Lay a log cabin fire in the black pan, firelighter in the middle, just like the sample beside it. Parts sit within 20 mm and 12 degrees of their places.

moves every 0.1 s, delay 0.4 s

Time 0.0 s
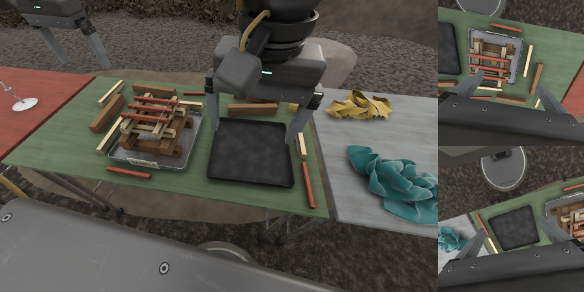C552 R519554297500600500403500524110e579472270 L422554355500600500403500524110e398483296

hold
B500500503
B500500509
B500500519
B500500530
L498500499 B500500539
B500500547
B500500555
B500500562
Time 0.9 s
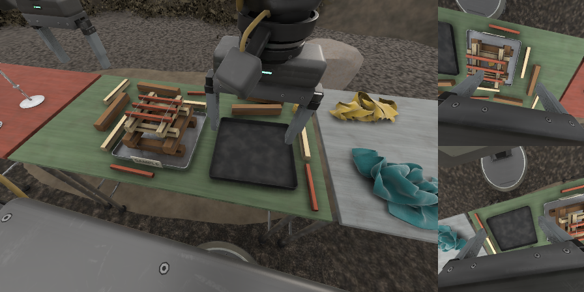C552 R519554297500600500403500524110e580472269 L422554355500600500403500524110e398483297

R499500500 L499500499 B500500568
B500500574
B500500579
B500500581
B500500584
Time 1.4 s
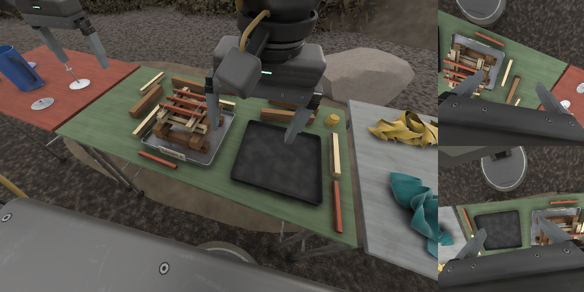C552 R519554297500600500403500524110e580472268 L422554354500600500403500524110e399483299

R500499499 L500499499 B500500584
B500500584
B500500584
B500500581
B500500576
